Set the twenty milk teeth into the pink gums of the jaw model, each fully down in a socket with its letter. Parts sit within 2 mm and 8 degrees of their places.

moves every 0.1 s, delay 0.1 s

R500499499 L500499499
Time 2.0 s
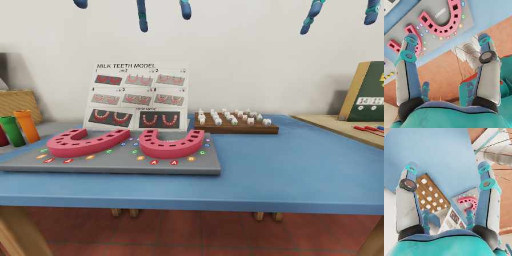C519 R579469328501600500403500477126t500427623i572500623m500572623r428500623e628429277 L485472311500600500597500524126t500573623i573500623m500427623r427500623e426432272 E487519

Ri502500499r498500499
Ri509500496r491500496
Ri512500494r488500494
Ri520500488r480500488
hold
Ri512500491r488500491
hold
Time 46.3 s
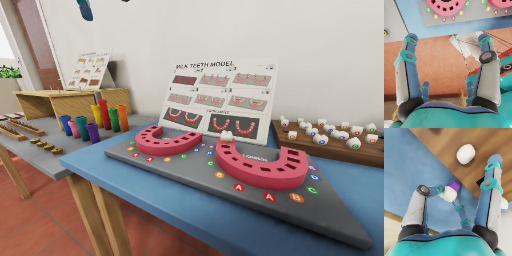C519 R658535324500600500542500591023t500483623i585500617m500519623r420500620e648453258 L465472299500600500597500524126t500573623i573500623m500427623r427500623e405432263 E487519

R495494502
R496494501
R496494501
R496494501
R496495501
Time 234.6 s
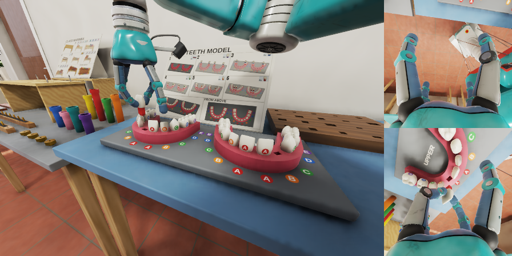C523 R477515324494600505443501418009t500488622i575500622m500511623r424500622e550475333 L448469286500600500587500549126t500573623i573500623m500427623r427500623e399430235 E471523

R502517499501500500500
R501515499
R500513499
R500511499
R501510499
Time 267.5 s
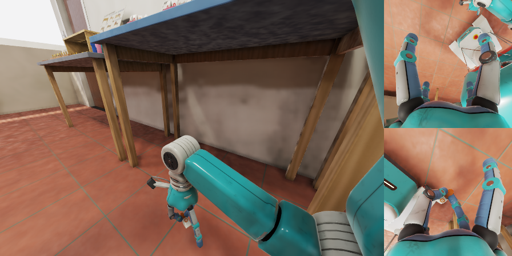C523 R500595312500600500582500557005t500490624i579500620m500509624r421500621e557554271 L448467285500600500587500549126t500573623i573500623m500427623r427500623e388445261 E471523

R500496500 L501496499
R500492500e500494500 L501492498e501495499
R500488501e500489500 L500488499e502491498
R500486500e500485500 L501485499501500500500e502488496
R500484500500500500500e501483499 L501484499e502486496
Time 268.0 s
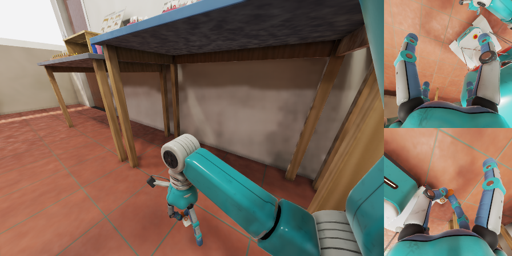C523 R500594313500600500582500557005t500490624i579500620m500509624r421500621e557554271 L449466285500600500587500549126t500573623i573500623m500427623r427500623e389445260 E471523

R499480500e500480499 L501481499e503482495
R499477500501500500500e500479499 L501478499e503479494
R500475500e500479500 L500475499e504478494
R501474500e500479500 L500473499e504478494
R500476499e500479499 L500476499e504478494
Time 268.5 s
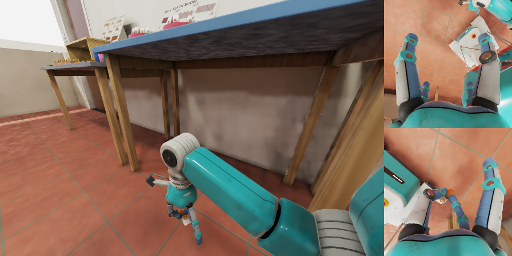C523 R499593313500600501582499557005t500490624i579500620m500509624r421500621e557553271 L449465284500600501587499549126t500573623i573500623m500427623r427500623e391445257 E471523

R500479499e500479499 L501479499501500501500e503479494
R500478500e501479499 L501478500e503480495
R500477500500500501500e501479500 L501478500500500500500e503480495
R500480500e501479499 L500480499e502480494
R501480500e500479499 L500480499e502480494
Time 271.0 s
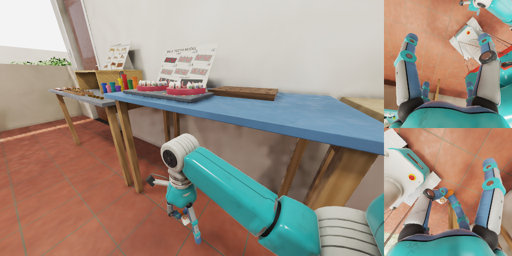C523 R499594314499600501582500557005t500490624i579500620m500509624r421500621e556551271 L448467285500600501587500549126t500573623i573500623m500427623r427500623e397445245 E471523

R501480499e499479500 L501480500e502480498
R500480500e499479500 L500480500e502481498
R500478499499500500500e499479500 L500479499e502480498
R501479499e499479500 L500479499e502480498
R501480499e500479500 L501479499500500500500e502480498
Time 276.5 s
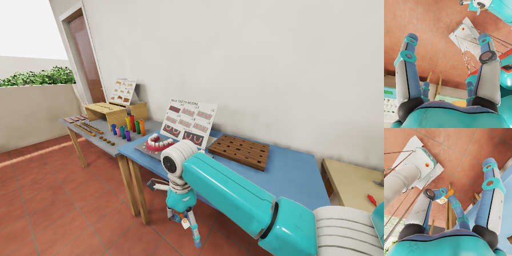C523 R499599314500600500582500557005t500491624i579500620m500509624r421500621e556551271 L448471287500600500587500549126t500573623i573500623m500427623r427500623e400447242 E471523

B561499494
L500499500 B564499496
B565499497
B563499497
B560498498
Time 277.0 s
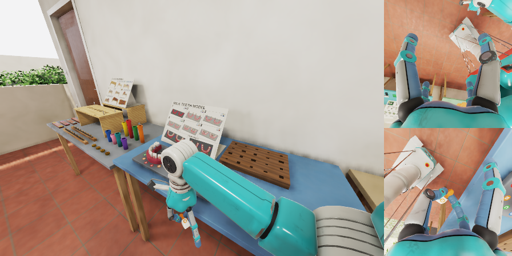C523 R499599314501600500582500557005t500491624i579500620m500509624r421500621e555551273 L448471286500600499587500549126t500573623i573500623m500427623r427500623e399447244 E471523

B555498499
B548498501
B539498502
B529498504
B518498506
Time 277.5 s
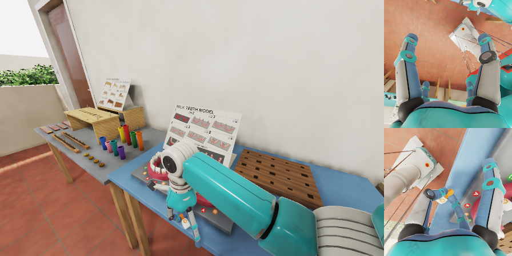C523 R499599314501600500582500557005t500491624i579500620m500509624r421500621e557551270 L448471286500600499587500549126t500573623i573500623m500427623r427500623e401447241 E471523

hold
hold
hold
hold
hold
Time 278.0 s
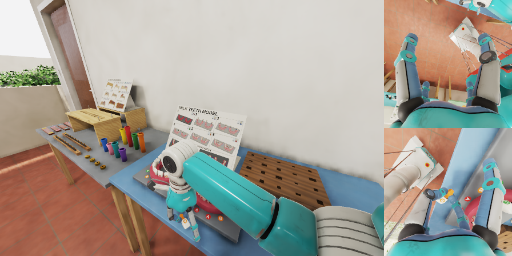C523 R499598314500600500582500557005t500491624i579500620m500509624r421500621e556551271 L448471286500600500587500549126t500573623i573500623m500427623r427500623e400447242 E471523

hold
hold
hold
hold
hold
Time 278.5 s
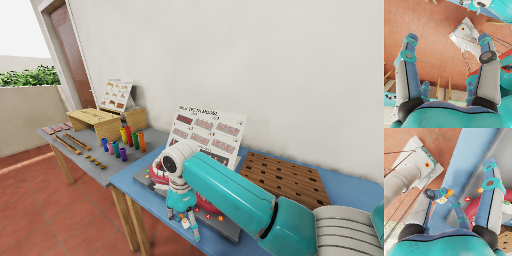C523 R499598314500600500582500557005t500491624i579500620m500509624r421500621e556551271 L447471287500600500587500549126t500573623i573500623m500427623r427500623e400447242 E471523

R500495500 B500500500
R501489499
R506483501500504500500
R512481503500508500500
R520480506500511500500
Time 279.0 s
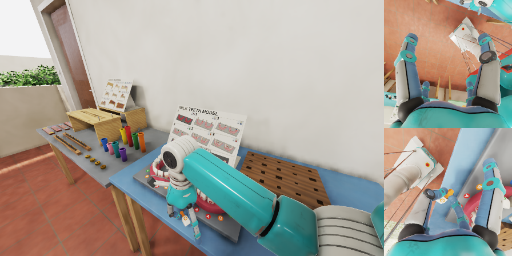C523 R500594314500600500583500555005t500491624i579500620m500509624r421500621e556551271 L447471287500600500587500549126t500573623i573500623m500427623r427500623e400447242 E471523

R528481509500512500500
R538485511500513500500
R546490513500514499500
R549495515500514499500e525503499
R549498516500513500500e526503500
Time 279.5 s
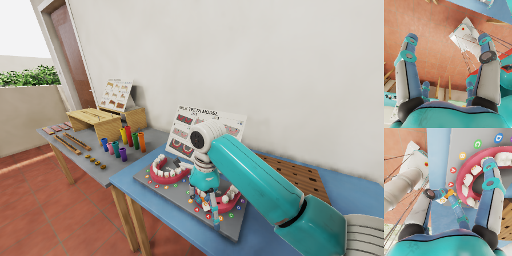C523 R517586320500600500594500534005t500491624i579500620m500509624r421500621e564553269 L447471287500600500587500549126t500573623i573500623m500427623r427500623e400447242 E471523

R549499515500513500500e524502499
R548499515500513500500
R549499515500513499500
R549499515500513499500
R549499515500513500500
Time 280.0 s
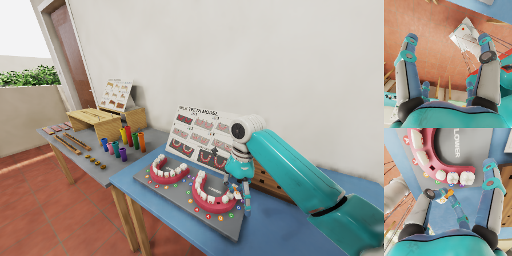C523 R544586329500600500600500509005t500491624i579500620m500509624r421500621e576554268 L447471287500600500587500549126t500573623i573500623m500427623r427500623e400447242 E471523

R548498515500513500500
R548499515500514500500e520497505
R549499515501514500500
R549499515501513499500
R548499515500513499500
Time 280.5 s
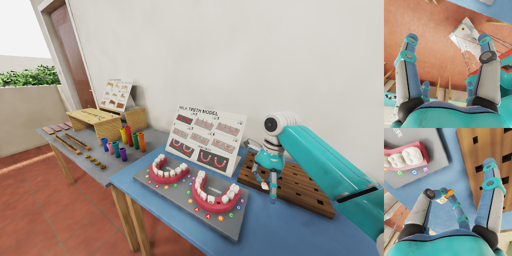C523 R571586338500600500598500483005t500491624i579500620m500509624r421500621e587552270 L447471287500600500587500549126t500573623i573500623m500427623r427500623e400447242 E471523

R548502515500513500500
R547507515500513500500
R542510513500513500500
R535512511501513500500
R525510507501511499500
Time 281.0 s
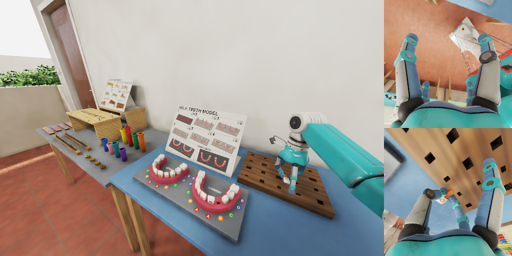C523 R597589347500600499591500459005t500491624i579500620m500509624r421500621e594549276 L447471287500600500587500549126t500573623i573500623m500427623r427500623e400447242 E471523

R515507504500507499500
R507503502500504500500
hold
R501499499
hold
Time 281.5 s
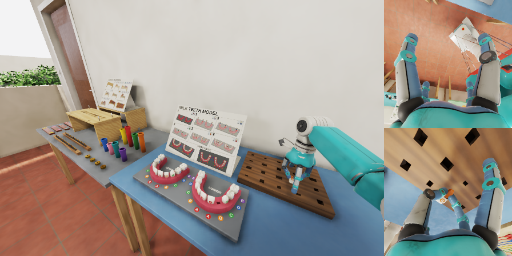C523 R604593349500600500585500448005t500491624i579500620m500509624r421500621e596548278 L447471287500600500587500549126t500573623i573500623m500427623r427500623e400447242 E471523

hold
hold
R498501498500499499500
R497503497500498499500
R498506497e502500497
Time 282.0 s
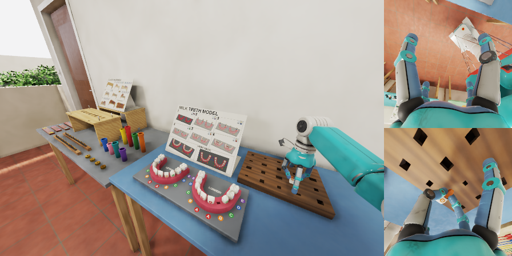C523 R604593349501600500586499448005t500491624i579500620m500509624r421500621e596548278 L447471287500600500587500549126t500573623i573500623m500427623r427500623e400447242 E471523

R499509499500499500500
R500511500
R500510500
R500508499
R500506499
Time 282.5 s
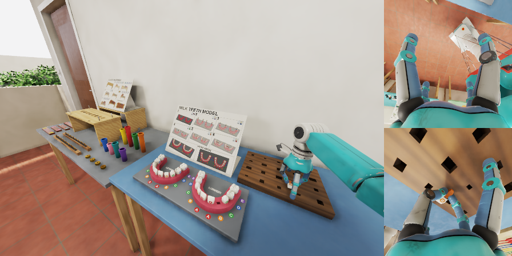C523 R604599349501600500586499450005t500491624i579500620m500509624r421500621e596548277 L447471287500600500587500549126t500573623i573500623m500427623r427500623e400447242 E471523

R500504500
R500502500
R500501499
hold
hold
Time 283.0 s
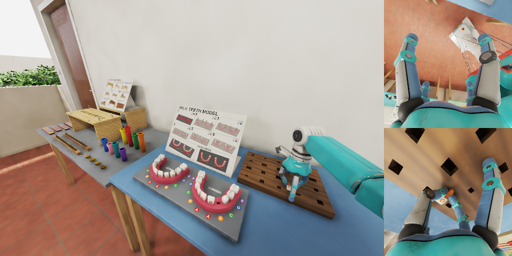C523 R604601349501600500586499450005t500491624i579500620m500509624r421500621e595548277 L447471287500600500587500549126t500573623i573500623m500427623r427500623e400447242 E471523

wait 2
Rt500504498m500495497
Rt500499500m500499500
Rt500498500m500501500
Rt500497500m500503500
R500500500t500496500m500504500
Rt500493499i505500497m500508499r495500497
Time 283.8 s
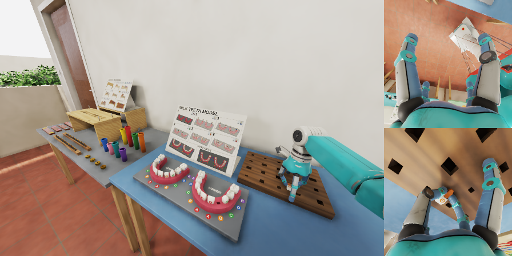C523 R604601349501600500586499450009t500488624i579500620m500511624r421500621e595548277 L447471287500600500587500549126t500573623i573500623m500427623r427500623e400447242 E471523

Rt500484499i510500494m500517499r490500493
Rt500484499i513500492m500516499r489500493
Rt500487499i512500492m500509500r489500492
Rt500497500i508500494m500502501r492500494
Rt500503501i505500496r494500495
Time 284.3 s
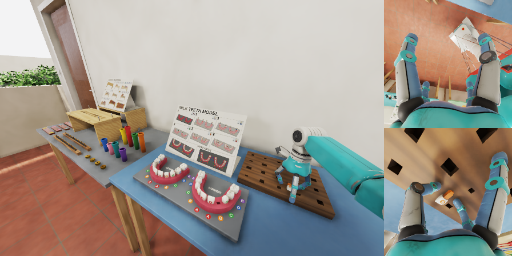C523 R604602349501600500586499450040t500472623i591500613m500526623r410500614e595548277 L447471287500600500587500549126t500573623i573500623m500427623r427500623e400447242 E471523

Rm500498500r496500497
Rt500504500
Rt500502500r499500499
hold
hold
R501498499501500499500
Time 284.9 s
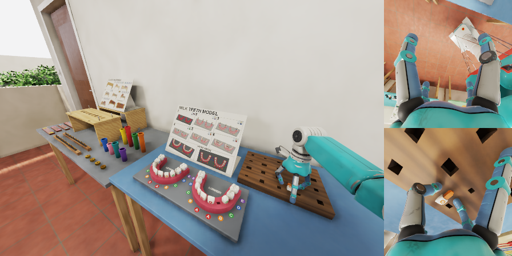C523 R604602349501600500586499450035t500476623i596500609m500524623r405500609e595548277 L447471287500600500587500549126t500573623i573500623m500427623r427500623e400447242 E471523

R501498499503500498500
R500498498507500496500
R499499496510500494500
R497499494512500493500
R496499493513500492500
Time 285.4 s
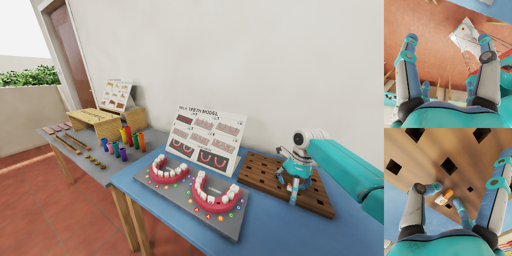C523 R603601348507599510586499450035t500476623i596500609m500524623r404500609e595550271 L447471287500600500587500549126t500573623i573500623m500427623r427500623e400447242 E471523

R496499492513501492500
R496499492511500493500
R497499494509500495500
R499499496506500497500
R499499498503500498500
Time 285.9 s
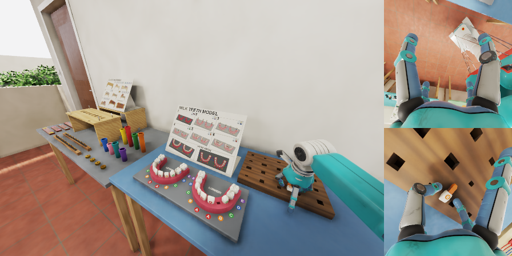C523 R601601345519593531586499449035t500476623i596500609m500524623r404500609e591554256 L447471287500600500587500549126t500573623i573500623m500427623r427500623e400447242 E471523

hold
R500499499
hold
hold
hold
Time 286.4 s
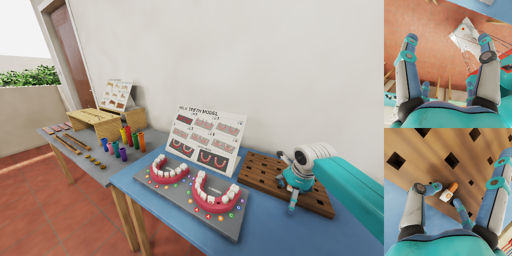C523 R601601345521592533586499449035t500476623i596500609m500524623r404500609e590554255 L448471287500600500587500549126t500573623i573500623m500427623r427500623e400447242 E471523

R500501497501499499500t500505500m500495500
R499502495
Rt500505500
R501501498500500500500t500505500m500495500
Rt500505500m500499500
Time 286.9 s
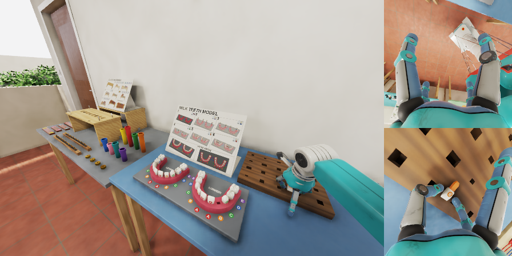C523 R601601344521591535587499450027t500480623i596500609m500520623r404500609e590554253 L447471287500600500587500549126t500573623i573500623m500427623r427500623e400447242 E471523

Rt500506500
Rt500506500m500501500
Rt500506500
R501502499t500506500
Rt500506500
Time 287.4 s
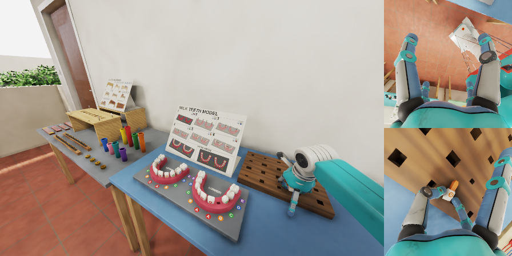C523 R601601344521591535587499450019t500487624i596500609m500520623r404500609e590554253 L447471287500600500587500549126t500573623i573500623m500427623r427500623e400447242 E471523

Rt500506500
Rt500502499m500497499
R502500498t500504496i499500501m500490496r502500502e504499500
R502498498t500505496i496500504m500488495r505500504
R501494499t500506497i494500505m500489496
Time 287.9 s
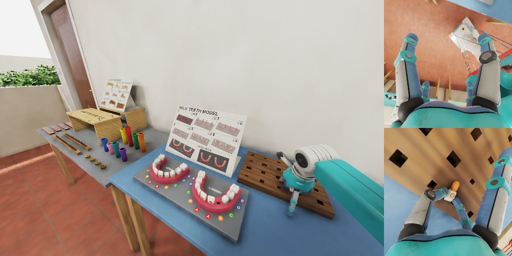C523 R601601344521591535587499450015t500491623i596500609m500520623r405500609e591554252 L447471287500600500587500549126t500573623i573500623m500427623r427500623e400447242 E471523

R500490500t500504498m500494498r505500504
R500488500m500495498r505500504
R500489500
R501491500t500504498i499500501r504500503
R501494499m500494498
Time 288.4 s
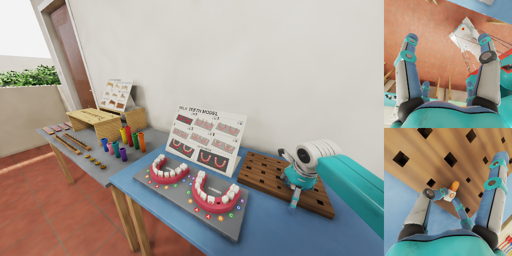C523 R601597344521591535587499450015t500491623i590500614m500520623r411500615e591554253 L447471287500600500587500549126t500573623i573500623m500427623r427500623e400447242 E471523

R500497499
Ri500500499
hold
hold
hold
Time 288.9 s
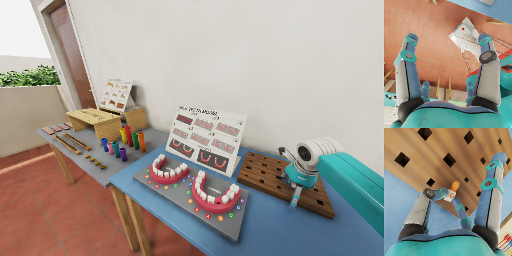C523 R601596344521591535587499450015t500491623i588500615m500520623r414500616e591554253 L447471287500600500587500549126t500573623i573500623m500427623r427500623e400447242 E471523

R500502500
R500505500
R500507499
R500508499
R501507499
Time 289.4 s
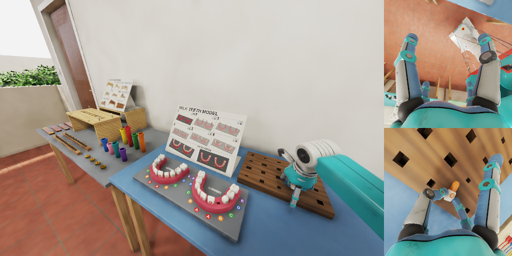C523 R601598344521591535587499450015t500491623i587500616m500520623r414500616e591554253 L447471287500600500587500549126t500573623i573500623m500427623r427500623e400447242 E471523

R501505500
R500503500
R500501500
R500500499
hold
